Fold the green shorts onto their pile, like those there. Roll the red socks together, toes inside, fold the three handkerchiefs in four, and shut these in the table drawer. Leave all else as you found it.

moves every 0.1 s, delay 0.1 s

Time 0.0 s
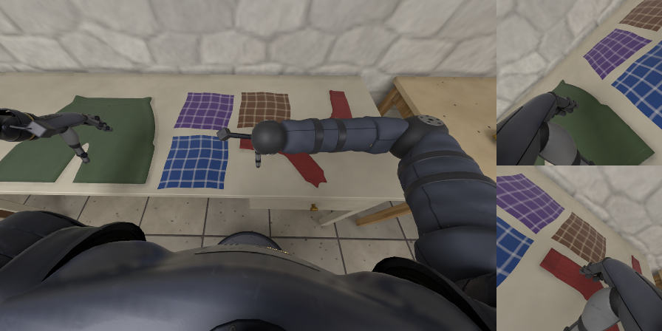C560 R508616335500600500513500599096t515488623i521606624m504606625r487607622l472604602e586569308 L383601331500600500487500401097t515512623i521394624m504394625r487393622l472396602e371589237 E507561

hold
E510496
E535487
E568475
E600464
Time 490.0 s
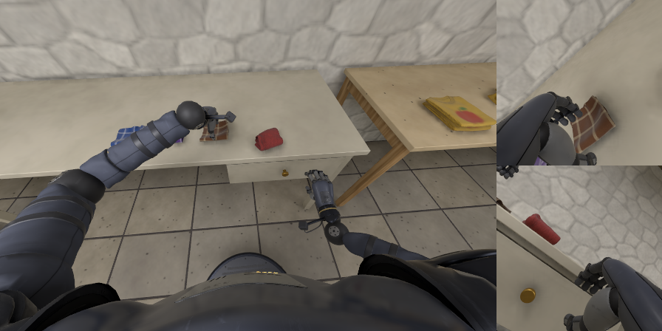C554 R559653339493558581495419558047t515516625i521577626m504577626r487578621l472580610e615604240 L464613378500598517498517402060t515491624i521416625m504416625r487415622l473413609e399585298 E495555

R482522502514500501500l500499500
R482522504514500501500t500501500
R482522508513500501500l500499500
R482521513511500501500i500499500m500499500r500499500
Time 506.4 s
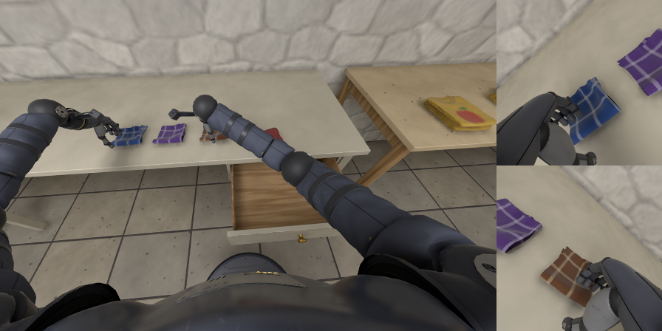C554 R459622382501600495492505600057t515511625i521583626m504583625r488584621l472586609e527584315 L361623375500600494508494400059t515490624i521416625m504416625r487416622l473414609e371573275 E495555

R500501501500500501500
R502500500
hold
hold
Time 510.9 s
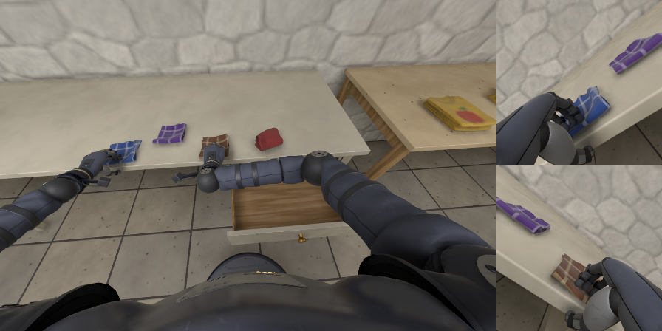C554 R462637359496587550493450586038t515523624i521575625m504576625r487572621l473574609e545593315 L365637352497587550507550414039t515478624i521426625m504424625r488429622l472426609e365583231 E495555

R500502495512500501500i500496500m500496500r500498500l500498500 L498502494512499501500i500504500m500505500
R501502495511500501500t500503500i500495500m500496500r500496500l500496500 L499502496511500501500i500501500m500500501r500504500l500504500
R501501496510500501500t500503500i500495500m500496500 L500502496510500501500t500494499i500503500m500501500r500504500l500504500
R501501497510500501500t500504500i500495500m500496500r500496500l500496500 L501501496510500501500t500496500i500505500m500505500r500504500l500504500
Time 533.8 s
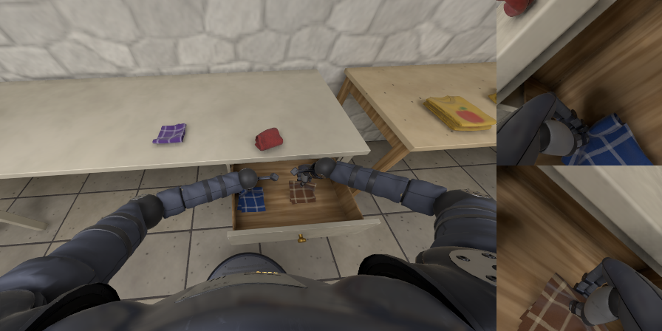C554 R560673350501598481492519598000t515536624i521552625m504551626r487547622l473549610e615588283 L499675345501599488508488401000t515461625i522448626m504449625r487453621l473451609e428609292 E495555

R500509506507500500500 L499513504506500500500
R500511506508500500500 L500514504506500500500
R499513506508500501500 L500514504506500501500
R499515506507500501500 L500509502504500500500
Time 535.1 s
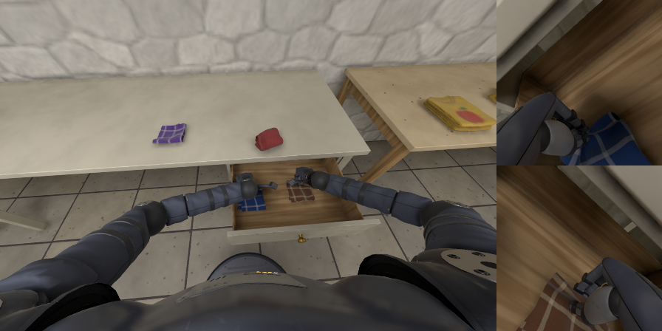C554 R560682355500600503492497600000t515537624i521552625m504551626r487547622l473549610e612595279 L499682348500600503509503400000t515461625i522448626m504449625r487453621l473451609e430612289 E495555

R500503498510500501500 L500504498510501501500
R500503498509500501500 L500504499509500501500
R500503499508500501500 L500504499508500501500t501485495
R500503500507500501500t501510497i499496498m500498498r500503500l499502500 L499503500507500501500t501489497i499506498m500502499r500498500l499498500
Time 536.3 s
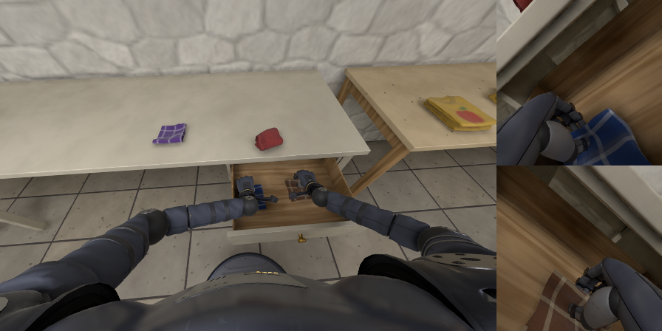C554 R560683357498595530492470595018t515530624i521563625m504563625r487564622l473566609e610604267 L499683350498595530508530405017t515469624i521437625m504437625r487437621l472435609e430615285 E495555

R500499503502500500500l500504500 L499499503i500497500m500497500l500496500
R499497505502500500500t500496500i500504500m500504500r500504500l500504500 L500497505502500500500t500505500i500495500m500495500r500495500l500495500
R499496508503500500500t500496500i500503500m500503500r500504500l500504500 L499495508503500501500
R499496510503500500500m500503500 L499496510503500501500t500503500i500497500m500497500r500497500l500497500
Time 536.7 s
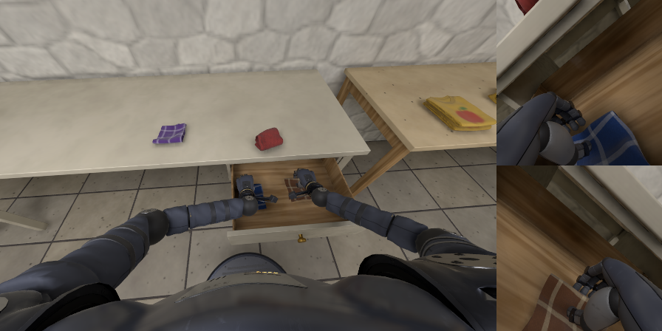C554 R560682359498594534492466594028t515526624i521568625m504568625r487569622l473571609e609605267 L498681352497594533507534406027t515474624i521432625m504432625r487431621l473430609e431615285 E495555

R499497509502500501500 L499497510502499500500t500502500
R499494505i500501500e501497504 L500494505e500496505
R500490500e506493503 L500490499501500500500
R501488496e508492500 L500488496
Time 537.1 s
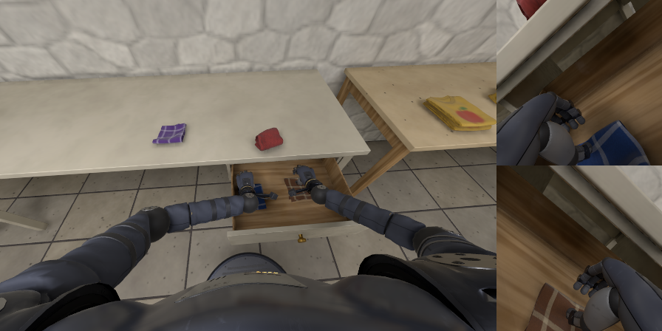C554 R560679362497594535492465593031t515524624i521569625m504570625r487570622l473572609e610604268 L498679354497593536508536407030t515476624i521431625m504431625r487430621l472428609e430614287 E495555

R500488494e507493498 L500488495
R500489494e507493498 L500489495
R501489494 L500490494499500500500t500501500i500499500m500499500r500499500l500499500
R501490493 L501490493
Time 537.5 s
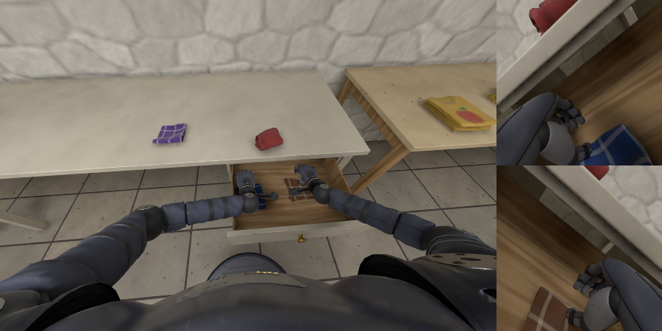C554 R560674359497594535492465593031t515524624i521570625m504570625r487570622l473572609e613601267 L498674352497594535508535407031t515476624i521431625m504430625r487430621l472428609e428613287 E495555

R501490493499500499500t500499500i500501500m500501500r500501500l500501500 L501490493
R500491492 L500491492499500500500
R501492492 L500492492
R500495495 L500495495
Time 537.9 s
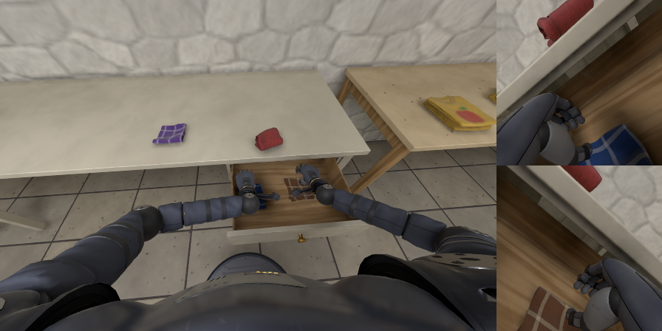C554 R560670356498594534492466594032t515523624i521570625m504571625r487571622l472573609e616598266 L499670349497594534508534406032t515476624i521430625m504430625r487429621l472427609e426613287 E495555

L501498498
hold
hold
R501490495498500500500t500497500i500502500m500502500r500502500l500502500 L500486494498501500500t500502500i500498500m500498500r500499500l500498500
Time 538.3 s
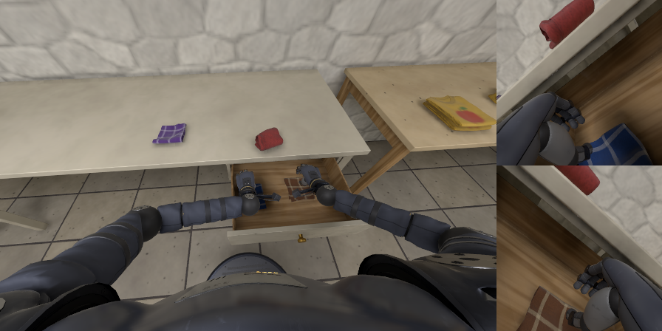C554 R560670355498594534492466594033t515523624i521571625m504571625r487571622l472573609e616598266 L499669348497594534508534406032t515476624i521430625m504430625r487429621l472427609e426613286 E495555

R501480489497499500500t500495500i500504500m500504500r500504500l500505500 L500472487496501499500t500503500i500497500m500497500r500497500l500497500e489493505
R500475488497499500500i500504500m500504500r500504500 L499466486495502499500
R500476488497499500500t500496500i500504500m500504500r500504500l500504500 L498466488494502500500t501503500i500497500m500497500r500497500l500497500
R500476490497498500500t500496500i500504500m500504500r500504500l500503500 L497465493494502500500
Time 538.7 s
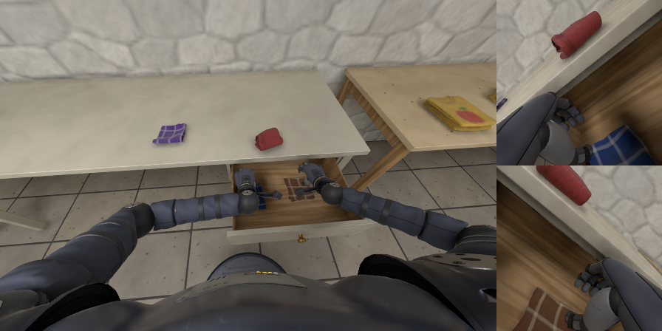C554 R560660351497595530491470595042t515518624i521575625m504575625r487576622l472578609e622590265 L499656343499596527506527404038t515479624i521427625m504426625r487426621l472424609e421610289 E495555

R500475492496498499500i500504500r500504500l500503500 L494465496495502500500t500503500i500498500r500498500l500498500e490487510
R499474495496498499500t500496500i500504500m500504500r500504500l500504500 L489467498496501500500t500502500m500499500
R499473497497498500500t500496500i500503500 L484468499496501500500i500499500m500499500l500499500
R498473497497497500500t500495500i500504500m500504500r501504500l500504500 L480470499496501500500t500501500
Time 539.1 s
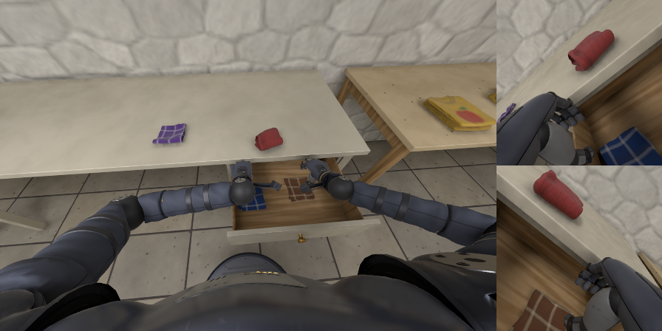C554 R560649348497597525488475596051t514514624i521580625m504580625r487580622l472583610e626582266 L494642341500598521504521402043t515482624i521425625m504424625r487424621l472422609e415605292 E495555

R497473497497497499500 L477472499497501500500t500501500i500499500m500499500r500499500l500498500
R495474498497497499500t501496500i500504500m500504500r500504500l500503500 L475475498497501500500i500499500m500499500l500499500e476484501
R494474499497497500500r500503500l500503500 L473476498497501500500t500502500i500498500m500498500r500498500l500498500
R494474499497496500500t500496500i500505500m500505500r500505500l501502500 L470479499496501500500
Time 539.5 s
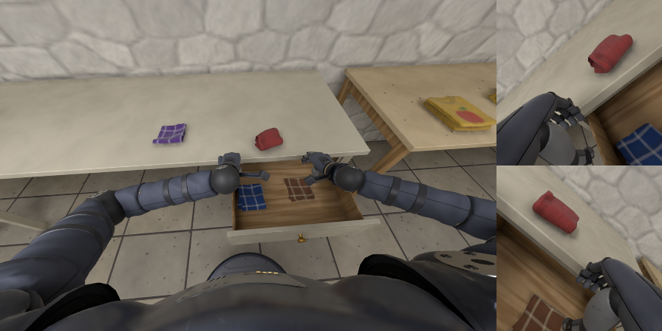C554 R558638347497598521483479596060t515509624i521584625m504584625r488585622l472587610e628575267 L483630340500599517502517401045t515483624i521423625m504423625r487423621l472421610e405599292 E495555

R493474499497496499500i500503500m500503500r500503500l500502499 L468483499496500500500t500502500
R491475501497496499500t500495500i500505500m500505500r500505500l500504499 L468485502497500500500
R489476503497496500500t500497500i500503500m500503500r500503500 L467487506497500500500t500501500i500499500m500499500r500499500l500499500
R487478506497496500500t500495500i500504500m500505500r500505500l500505498 L467489511497500500500e474482491
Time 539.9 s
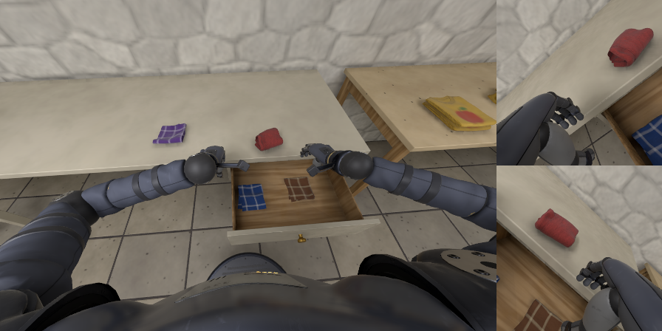C554 R554627347496599516477484596070t515505624i521590625m504589625r488590622l472592608e628572270 L469624341500599511502511401048t515485624i521422625m504422625r487422621l472419610e393593288 E495555

R485480510497496499500r500503500e493501518 L468490513t500501500i500499500m500499500r500498500l500499500e476482491
R484483513498496499500t500496500i500504500m500504500r500504500l500503499 L468492514498499500500i500499500e479484490
R484485515498496499500t500497500l500501500 L468493516498499500500t500501500i500499500m500499500l500499500
R484486516498496499500t500497500i500503500m501503500r500503500l500502499 L468494517498500500500t500501500
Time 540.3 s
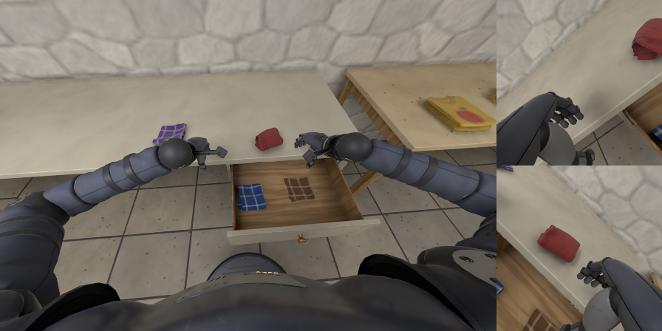C554 R548619352497599512471488595079t515500624i521594625m503594626r488595622l472595607e624573278 L455620347500600508503508400050t515485624i521421625m504421625r487420621l472418610e383586284 E495555

R483487517498497499500t500496500i500503500m501503500r500503500l500503499 L468494517498500500500t500502500i500499500m500499500r500499500l500499500
R482490518498497499500i500503500m500503500r500503500 L468495518498499500500t500501500i500499500m500499500
R482492519498496500500t500497500i500503500m500503500r500503500l500505498 L469496518498499500500t500501500i500498500m500499500r500499500l500499500
R482494519498496500500t500498500i500503500m500503500r500503500 L469498518498499500500m500499500
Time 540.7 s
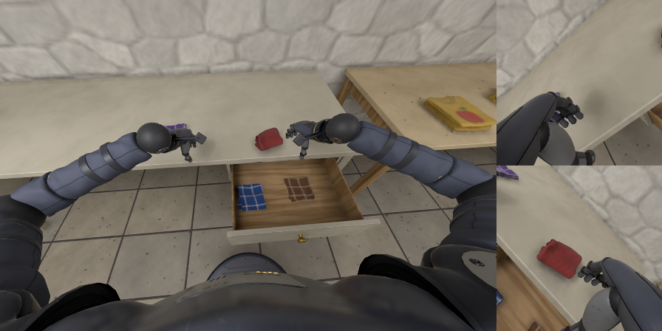C554 R540614360497600508466491594087t515496624i521598625m504598626r487598622l472598606e618576288 L442617355500600505503505400052t515487624i521420625m504420625r487419621l472417610e378581280 E495555

R482496519498496499500t500497500i500503500m500504500r500504500l500504498 L469500518497499500500t500501500m500499500r501499500l501498500
R481499518498496499500 L469501519497499500500m500499500
R480500518498496499500t500497500i500503500m500503500r500503500l500502499 L469502519498499500500t500502500i500499500m500499500r500498500
R481501519498495499500 L470504520498498500500m500499500e497493500
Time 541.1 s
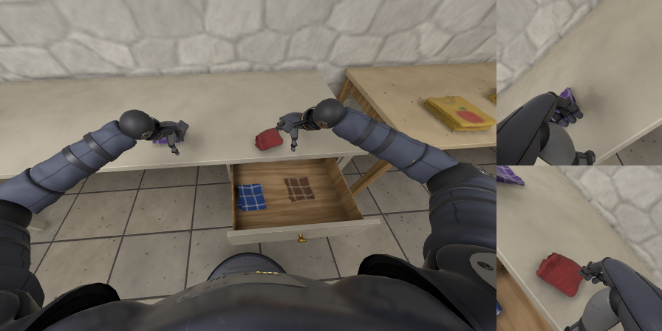C554 R532613368498600505460495591095t515492624i522602625m504602626r487602622l472601604e609579298 L428618363500600500504500400055t515488624i521419625m504419625r488418621l473415610e375578278 E495555

R481503519498495499500t500497499i499503499m500503499r500503500l500502499 L471505521498498500500i500499500m500498500l500499500
R481504519498496499500m500502500 L472506521498498500500m500499500
R482506518499496499500t501497499i500502499m500503500r500503500l500502499 L472508521497499500500t500501500i500499500m500499500r500499500
R482507518499496499500l500502499 L473509522497499500500
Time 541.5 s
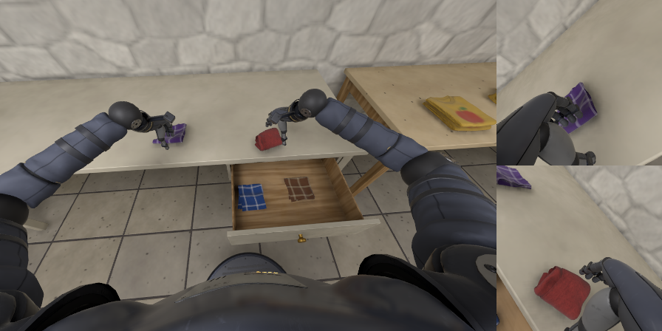C554 R524615376500600501454499589096t515489623i521605624m504605625r487606622l472603603e599580306 L415621373500600496507496400057t515489624i521418625m504417625r487417621l473414610e376576280 E495555

R484508516499496499500 L476508521498498500500
R490505510 L485505513
hold
hold
